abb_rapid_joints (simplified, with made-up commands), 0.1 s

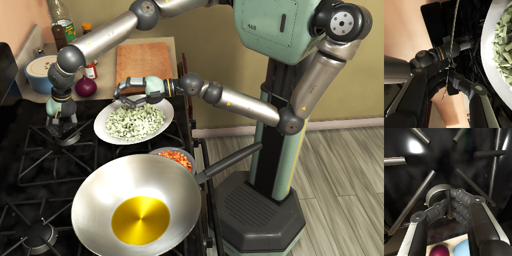R joints 92 11 -132 22 -68 25 147, 758 -376 51, 16 -21 -96, 76 -60 25, 0, tips 0 -4 142, 23 5 145, 0 7 147, -23 4 144. L joints 21 -4 -52 100 13 -31 -10, 599 -227 185, 78 -62 -6, 14 27 -95, 0, tips 0 8 144, 23 -6 146, 0 -6 146, -23 -7 146. Torso joints 871. Camera 1086 569 840, -54 -52 -66, -69 72 -1
T_ROB_R: MoveAbsJ [92.2,11.3,-132.3,21.9,-67.9,24.6,147.3], v10, fine, tool0;
T_ROB_R: g_MoveTo 0.0;
T_ROB_R: Set_thumb [0.0,-3.7,142.1];
T_ROB_R: Set_index [23.0,4.8,145.0];
T_ROB_R: Set_middle [0.0,7.2,147.5];
T_ROB_R: Set_ring [-23.0,3.8,144.3];
T_ROB_L: MoveAbsJ [20.5,-4.2,-51.9,99.9,13.3,-31.4,-9.8], v10, fine, tool0;
T_ROB_L: g_MoveTo 0.0;
T_ROB_L: Set_thumb [0.0,7.9,143.6];
T_ROB_L: Set_index [23.0,-5.9,146.1];
T_ROB_L: Set_middle [0.0,-6.2,146.2];
T_ROB_L: Set_ring [-23.0,-7.1,146.0];
Set_torso [871.4];

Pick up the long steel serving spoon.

T_ROB_R: MoveAbsJ [91.4,7.8,-140.5,17.3,-67.3,32.7,148.4], v400, fine, tool0;
T_ROB_R: Set_thumb [0.0,17.3,129.1];
T_ROB_R: Set_index [23.0,-8.7,138.1];
T_ROB_R: Set_middle [0.0,-9.7,138.3];
T_ROB_R: Set_ring [-23.0,-7.7,138.8];
T_ROB_L: MoveAbsJ [20.5,-4.3,-51.9,99.9,13.3,-31.4,-9.7], v10, fine, tool0;
T_ROB_L: Set_thumb [0.0,-18.2,127.5];
T_ROB_L: Set_index [23.0,6.4,140.6];
T_ROB_L: Set_middle [0.0,6.7,140.7];
T_ROB_L: Set_ring [-23.0,11.5,136.3];
